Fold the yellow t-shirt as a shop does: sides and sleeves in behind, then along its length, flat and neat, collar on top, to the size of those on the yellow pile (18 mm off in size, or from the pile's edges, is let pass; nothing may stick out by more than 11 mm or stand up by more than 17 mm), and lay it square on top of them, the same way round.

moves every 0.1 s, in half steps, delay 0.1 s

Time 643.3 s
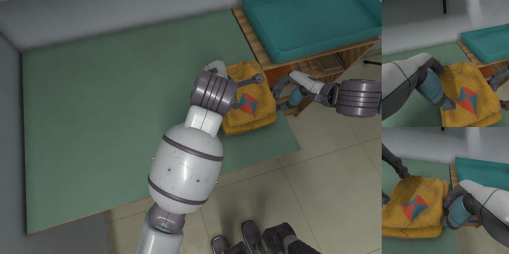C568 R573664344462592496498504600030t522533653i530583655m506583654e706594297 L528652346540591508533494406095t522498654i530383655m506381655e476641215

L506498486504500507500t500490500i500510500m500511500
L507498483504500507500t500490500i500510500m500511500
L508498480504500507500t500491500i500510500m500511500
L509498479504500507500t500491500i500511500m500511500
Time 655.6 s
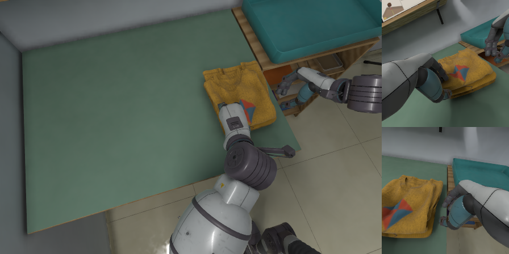C568 R579662347463593496495503600030t521532653i530583655m506583654e711587296 L532661321510596527530523408031t522467653i530416654m506416654e476642184

R505480504502494499500 L499484498
R505478504502492499500 L500484500
R503478505502490499500 L499486498
R501480506502490499500 L499486498
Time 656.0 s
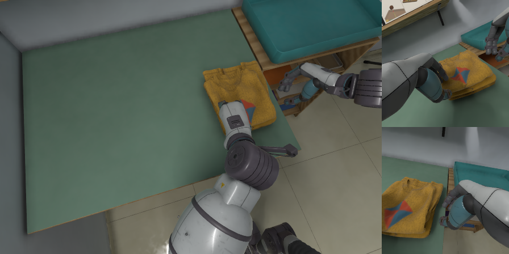C568 R580658347464593495490501599030t521532653i530583655m506583654e713583297 L532658320510596527530523408031t522467653i530416654m506416654e476642185

R501484506504490498500 L499486498
R499488507504488498500 L497488499
R497492506504484498500 L497490499
R494494510504478495500 L495494503498498496500
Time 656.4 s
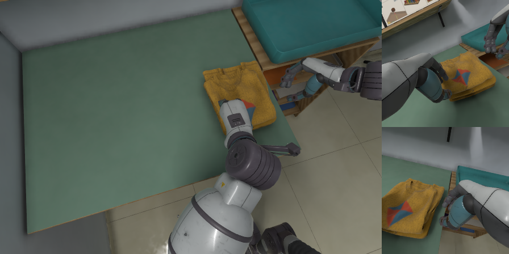C568 R580654349466594494480499598030t521532653i530583655m506583654e714579298 L531655320510596527530523407031t522467653i530416654m506416654e476642186

R490492515506474494500 L492496506498498492500
R485494519507474496500e493484522 L490496510497498490500
R483494523507474496500 L484496513495498491500e485496515
R479494525506472494500 L480496518495496491500e484494517
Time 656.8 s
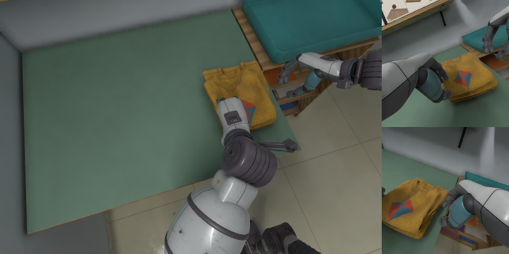C568 R578653351470595493464496593030t521532653i530583655m506583654e713577301 L530654321514596526533520408031t522467653i530416654m506416654e475642187

R477494528506472494500 L477496521496496488500
R475498529506472494500 L478500523494498489500
R473498530509470495500 L474498528495498491500
R470494534509470495500 L472496528497496490500
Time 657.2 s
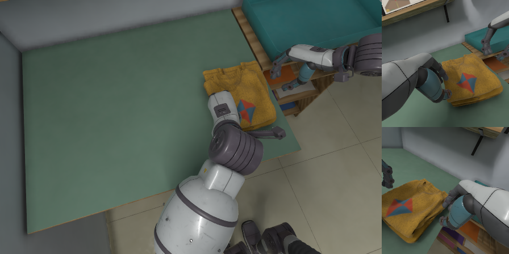C568 R574652357476597492445493583030t521532653i530583655m506583654e709575307 L526653325521595522536514408031t522467653i530416654m506416654e472641191

R469496535506472494500 L472498528497496490500
R469496535506472494500 L472498528495498491500
R468498533507472496500 L474498528495498491500
R470498532507472496500 L476500527496496488500
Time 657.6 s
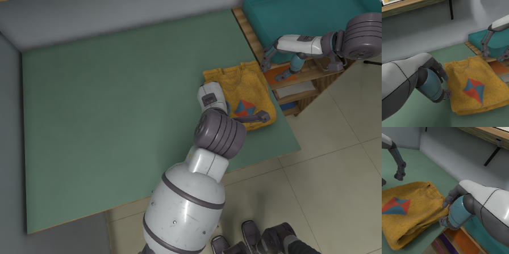C568 R567651365482598493428492568030t521532653i530583655m506583654e702574315 L520652332527594520539508408031t522467653i530416654m506416654e470640196

R473498530507472496500 L478500523497496490500
R475496529509474495500 L479502520496498493500
R473498526506474494500 L483502518497498495500
R474502523504478495500 L484504520
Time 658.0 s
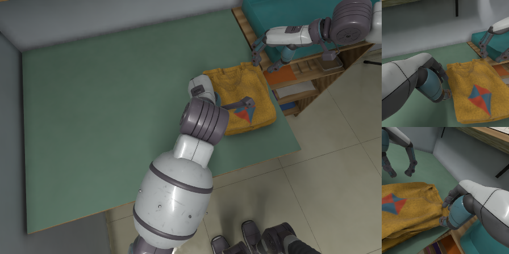C568 R561651372486599495415491551030t521532653i530583655m506583654e695572322 L515653337534593517541502409031t522467653i530416654m506416654e468639200

R476504522505484497500 L485508519501498497500
R479506520505486497500 L486510516500498496500
R480506518504486498500e471496522 L487512514
R480508518504486498500 L488512516499500498500e490494510
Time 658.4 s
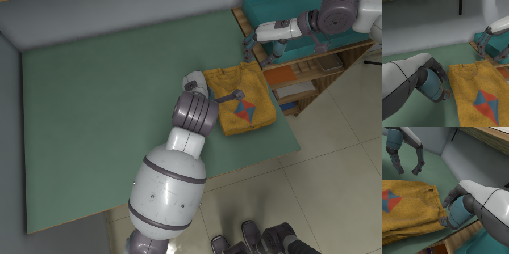C568 R556652377490599497407492537030t521532653i530583655m506583654e686572329 L512654341536592517543500410031t522467653i530416654m506416654e468639203

R477510517504488498500 L488514516499500498500
R479508516504488498500 L487510514499500498500
R482510512503488496500 L490514510498498496500
R484508513503490496500 L492510511
